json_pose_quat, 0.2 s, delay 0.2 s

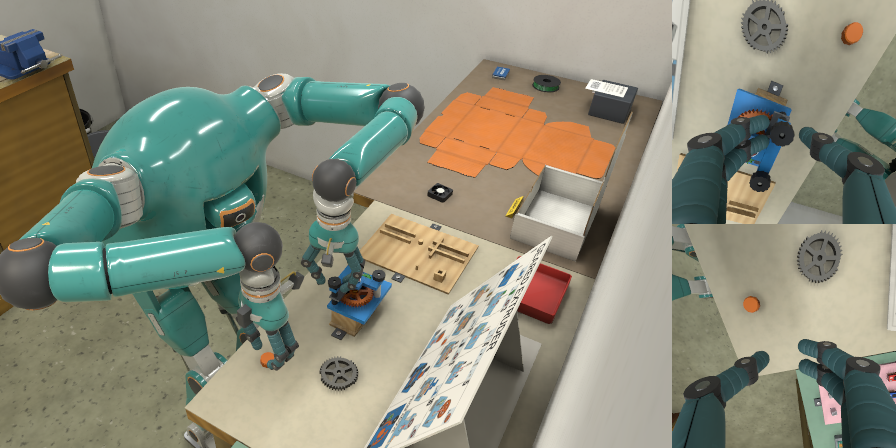R 461 -242 979, -1 0 -100, 100 -6 -1, 29, tips 0 -24 145, 12 22 146, -12 23 146. L 443 -35 972, 0 0 -100, -90 -43 0, 31, tips 0 25 145, 12 -23 147, -12 -23 147. Base. Camera 937 -683 1783, -46 62 -64, 80 61 1
{"right": {"position": [0.461, -0.242, 0.979], "rotation": [0.005, -0.730, -0.684, 0.006], "gripper": 0.029, "thumb": [0.000, -0.024, 0.145], "index": [0.012, 0.022, 0.146], "middle": [-0.012, 0.023, 0.146]}, "left": {"position": [0.443, -0.035, 0.972], "rotation": [0.000, -0.847, 0.532, 0.002], "gripper": 0.031, "thumb": [0.000, 0.025, 0.145], "index": [0.012, -0.023, 0.147], "middle": [-0.012, -0.023, 0.147]}, "base": [0.000, 0.000, 0.000]}

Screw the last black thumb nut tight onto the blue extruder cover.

{"right": {"gripper": 0.030, "index": [0.012, 0.023, 0.146]}, "left": {"position": [0.445, -0.036, 0.973], "rotation": [0.003, -0.993, 0.116, 0.001], "middle": [-0.012, -0.024, 0.147]}}
